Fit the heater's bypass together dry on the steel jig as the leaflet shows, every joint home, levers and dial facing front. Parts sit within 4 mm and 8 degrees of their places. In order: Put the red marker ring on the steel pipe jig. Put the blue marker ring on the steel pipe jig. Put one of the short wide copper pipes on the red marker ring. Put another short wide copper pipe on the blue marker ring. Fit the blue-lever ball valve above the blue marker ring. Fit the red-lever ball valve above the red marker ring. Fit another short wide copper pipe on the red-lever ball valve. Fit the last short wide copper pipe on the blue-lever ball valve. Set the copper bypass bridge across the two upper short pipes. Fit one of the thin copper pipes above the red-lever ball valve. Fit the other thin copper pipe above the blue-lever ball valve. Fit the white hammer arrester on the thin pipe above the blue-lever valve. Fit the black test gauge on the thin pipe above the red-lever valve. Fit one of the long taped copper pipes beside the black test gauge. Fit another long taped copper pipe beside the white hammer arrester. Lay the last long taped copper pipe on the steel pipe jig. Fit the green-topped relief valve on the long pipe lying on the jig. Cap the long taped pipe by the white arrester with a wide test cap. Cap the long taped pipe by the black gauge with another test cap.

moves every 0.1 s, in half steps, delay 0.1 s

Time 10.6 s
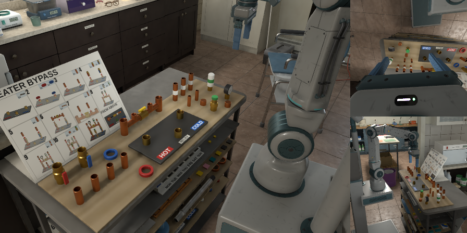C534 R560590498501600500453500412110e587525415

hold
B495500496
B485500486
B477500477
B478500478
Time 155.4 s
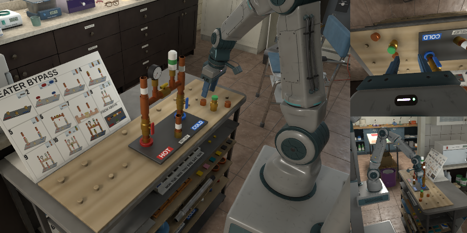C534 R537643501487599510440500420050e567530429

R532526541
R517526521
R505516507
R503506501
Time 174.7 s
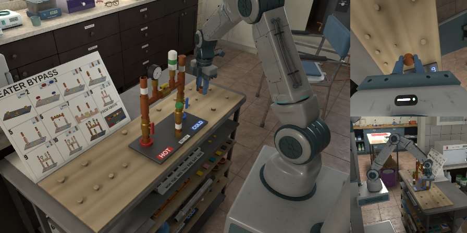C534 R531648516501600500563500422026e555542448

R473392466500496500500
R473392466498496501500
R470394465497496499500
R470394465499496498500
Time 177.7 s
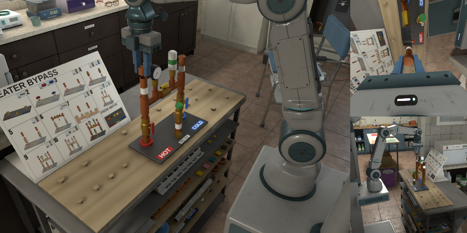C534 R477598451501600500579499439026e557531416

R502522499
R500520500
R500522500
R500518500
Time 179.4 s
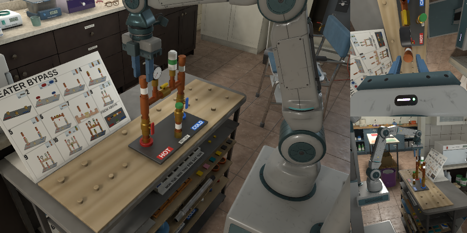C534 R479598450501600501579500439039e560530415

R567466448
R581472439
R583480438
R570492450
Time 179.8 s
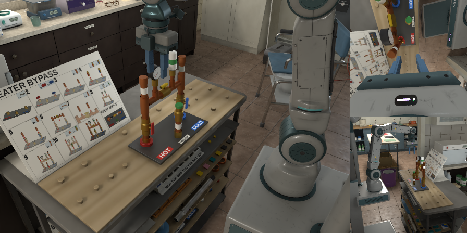C534 R490592441501600501580500439039e573526410

R550496464
R528500478
R511500491
hold
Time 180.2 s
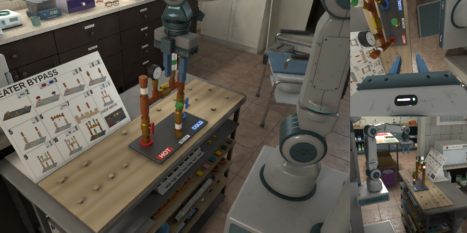C534 R502591432501600501579500439039e585525406

hold
hold
hold
hold
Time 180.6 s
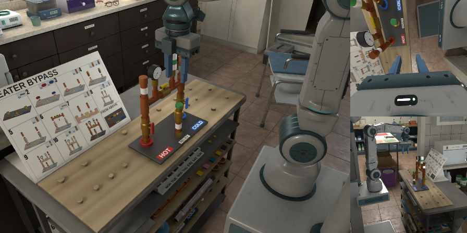C534 R502591432501600501579499439039e585525406

hold
hold
hold
hold
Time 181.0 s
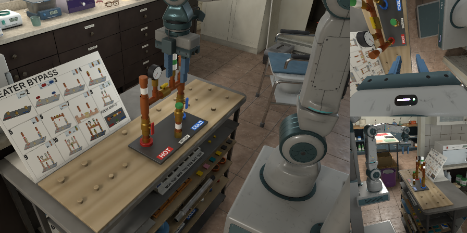C534 R502591432501600501579499439039e585525406

hold
hold
hold
hold
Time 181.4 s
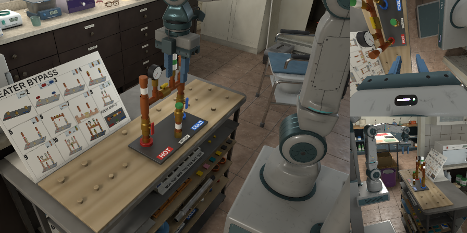C534 R502591432501600501579499439039e585525406

done
